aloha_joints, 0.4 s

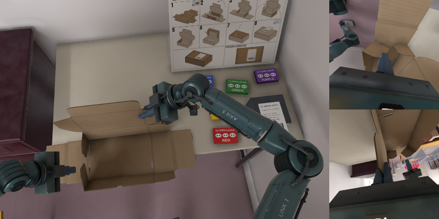R joints 82 56 -80 94 -61 60 -49, 518 -159 955, 14 70 -70, -98 19 -1, 2. L joints 99 47 -106 114 96 -56 141, 432 103 884, 11 -38 -92, 96 -19 19, 0. Torso joints 328. Base. Camera 210 -143 1709, 37 -10 -92, -30 -96 -1
[1.724, 0.826, -1.850, 1.995, 1.669, -0.974, 2.461, 0.00, 1.435, 0.970, -1.397, 1.641, -1.073, 1.052, -0.858, 0.02, 0.328, 0.000, 0.000, 0.000]

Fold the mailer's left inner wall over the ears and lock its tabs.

[1.533, 1.156, -1.787, 1.870, 1.926, -0.914, 1.832, 0.00, 1.425, 0.969, -1.401, 1.638, -1.071, 1.046, -0.864, 0.00, 0.330, 0.000, 0.000, 0.000]
